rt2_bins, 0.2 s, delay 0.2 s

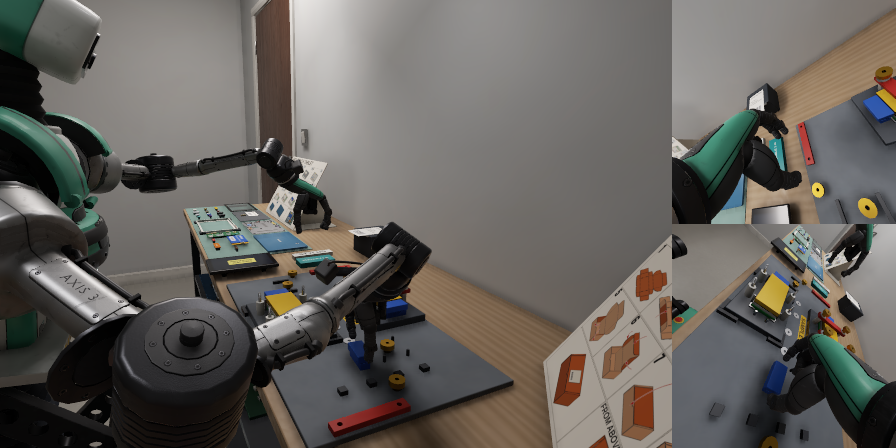R 505 -165 47, 1 1 -100, 10 99 1, 39, tips 15 10 124, 15 83 125, 7 44 74, -10 40 66, -21 39 60. L 579 259 147, 1 0 -100, -98 -18 -1, 62, tips 15 -8 124, 24 -85 125, 6 -85 125, -10 -40 66, -21 -39 60. Base. Camera 213 -714 400, 40 89 -23, 91 -41 1

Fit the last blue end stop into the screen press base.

0 128 128 127 128 128 128 183 128 130 128 128 124 128 128 128 128 128 128 128 128 128 128 128 128 128 128 128 128 90 128 128 128 128 128 128 128 128 128 128 128 128 128 128 128 128 128 128
